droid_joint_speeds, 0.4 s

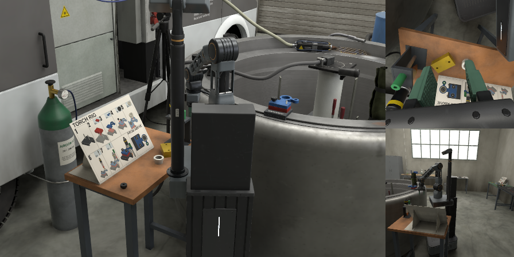R joints -23 -9 138 -1 51 120, 312 105 1081, 1 -1 -100, -99 12 -1, 45. Torso joints 574. Base. Camera -1694 105 1949, 90 0 -43, 1 -100 1

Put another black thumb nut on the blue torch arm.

[-0.81, 0.24, 0.08, 0.00, -0.32, 0.20, 0.52, 0.000, 0.000, 0.000, 0.000]
